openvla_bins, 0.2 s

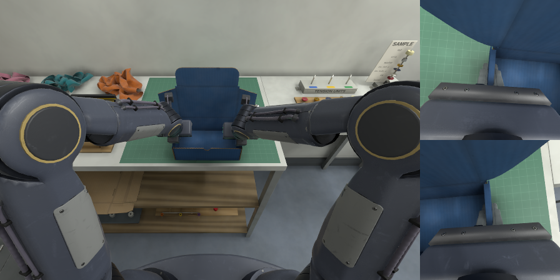R 97 -15 724, 0 13 99, 100 1 0, 9. L -114 -23 730, 0 13 99, 100 0 0, 9. Base. Head 0 49. Camera 1379, 0 -66 -75

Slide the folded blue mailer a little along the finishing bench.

127 123 132 128 128 129 70 128 124 132 128 128 128 0 128 128 128 128 128
